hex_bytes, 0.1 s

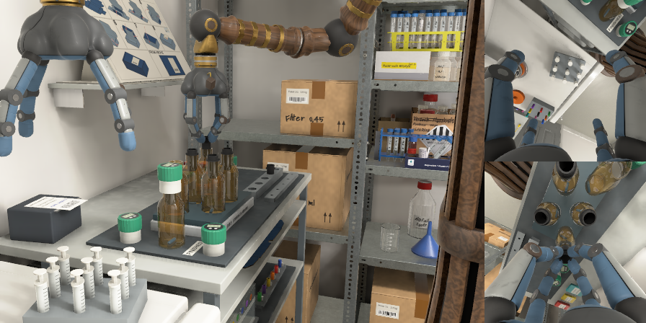R -95 194 1191, 0 100 0, -83 0 56, 19, tips 0 -19 178, 19 0 178, 0 20 178, -19 0 178. L -254 107 668, 0 100 0, 50 0 87, 195, tips 0 110 179, 110 0 179, 0 -110 179, -110 0 179. Base. Camera 398, 0 22 98, 100 -1 0

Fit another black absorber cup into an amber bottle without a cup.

7FD7FF844800800800E7E8007D980D83480080D80083480D7CB80080D800800800800800800000800800800800800800800800800800800800800800800
